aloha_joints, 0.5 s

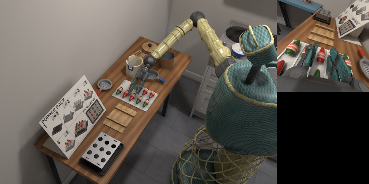R joints 119 79 39 123 -39 -18 113, 636 -276 75, 42 76 -50, 88 -48 1, 38. Torso joints 652. Base. Camera 716 1006 1464, -6 -67 -74, -100 1 6
[2.083, 1.374, 0.673, 2.146, -0.681, -0.314, 1.967, 0.34, 0.652, 0.000, 0.000, 0.000]

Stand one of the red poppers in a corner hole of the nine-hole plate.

[1.978, 1.348, 0.717, 2.128, -0.611, -0.259, 1.879, 0.34, 0.652, 0.000, 0.000, 0.000]
